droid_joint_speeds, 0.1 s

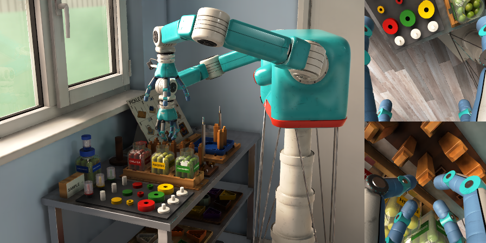R joints 62 35 -66 80 70 -84 -104, 502 -171 143, 0 0 -100, -93 36 0, 31, tips 0 -22 123, 22 0 123, 0 23 123, -22 0 123. L joints 106 41 -92 88 -68 79 -26, 479 104 369, 0 0 -100, 0 -100 0, 126, tips 0 73 123, 73 0 123, 0 -73 123, -73 0 123. Torso joints 492. Base. Camera 346 1711 732, 5 -96 -27, -100 -5 -1

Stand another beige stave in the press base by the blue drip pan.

[-0.09, -0.08, -0.05, -0.15, -0.09, 0.13, -0.06, 0.75, 0.000, 0.000, 0.000, 0.000, 0.000, 0.000, 0.000, 0.000, 0.000, 0.000, 0.000, 0.000, 0.00, 0.00, 0.00, -0.01, 0.00, 0.00, 0.00, 0.00, 0.000, 0.000, 0.000, 0.000, 0.000, 0.000, 0.000, 0.000, 0.000, 0.000, 0.000, 0.000, 0.000, 0.000, 0.000, 0.00]
